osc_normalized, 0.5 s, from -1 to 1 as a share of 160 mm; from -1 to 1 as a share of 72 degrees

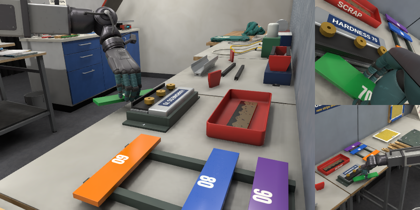R 646 79 39, -3 1 -100, 52 -85 -2, 40, tips 16 16 122, 22 71 123, 4 72 123, -12 71 119, -28 67 108. Base. Camera 686 -621 262, 5 94 -35, 100 -7 -4

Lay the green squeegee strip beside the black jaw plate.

[0.084, 0.114, -0.020, -0.010, -0.020, 0.001, 0.45, 0.000, 0.000, 0.000, 0.000, 0.000, 0.000, 0.000, 0.000, 0.000, 0.000, 0.000, 0.000, 0.000, 0.000, 0.000, 0.000, 0.000, 0.000]
